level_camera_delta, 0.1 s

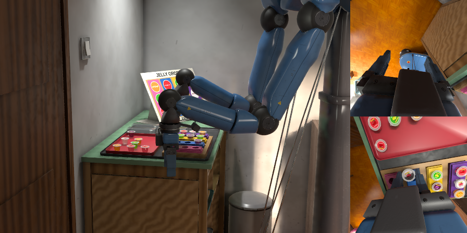R -14 431 1905, -24 97 4, 18 0 98, 35. L -15 466 1494, 0 100 0, -10 0 99, 94. Base. Camera 524, 0 19 98, 100 -1 0

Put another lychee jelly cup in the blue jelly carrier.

R543502498500500499465 L500500500 B500500500
